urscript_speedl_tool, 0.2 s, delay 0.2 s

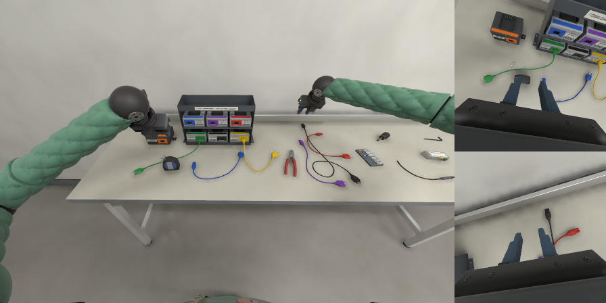R 413 459 796, 2 86 51, 100 1 -5, 33. L -248 378 496, 0 85 52, 100 0 0, 36. Base. Head 0 43. Camera 604, 0 69 73, 100 0 0

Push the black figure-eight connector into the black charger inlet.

speedl(in_tool([0.015, 0.110, 0.171, 0.00, 0.01, 0.03]), a=5) # right
rq_move(178) # right
speedl(in_tool([0.000, 0.000, 0.000, 0.00, 0.00, 0.00]), a=5) # left
rq_move(171) # left
set_base([0.000, 0.000, 0.00])
set_head([0.00, 0.00])
